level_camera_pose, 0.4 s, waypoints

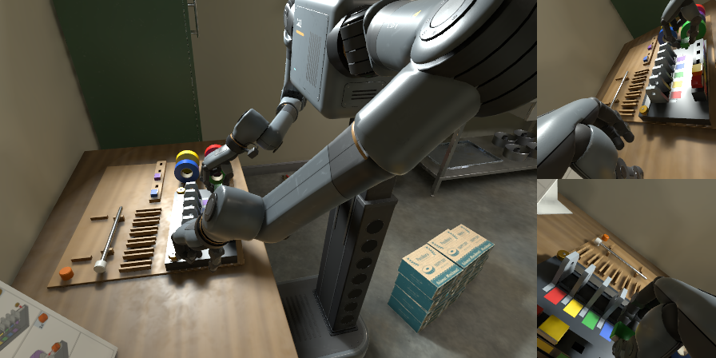R -143 541 749, -2 100 -1, -99 -2 -14, 17, tips 16 29 123, 25 62 125, 6 62 124, -14 43 57. L -123 491 421, 0 100 0, 81 0 -58, 32, tips 17 -22 123, 26 -71 125, 6 -72 125, -13 -41 67. Base. Camera 673, 1 56 83, 100 -2 0
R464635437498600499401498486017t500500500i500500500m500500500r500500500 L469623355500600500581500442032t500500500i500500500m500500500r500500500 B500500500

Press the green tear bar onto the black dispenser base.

R472642429498600499401498486003t505535485i498480492m500482491 L469623355500600500581500442033t500501500i500499500r500500499
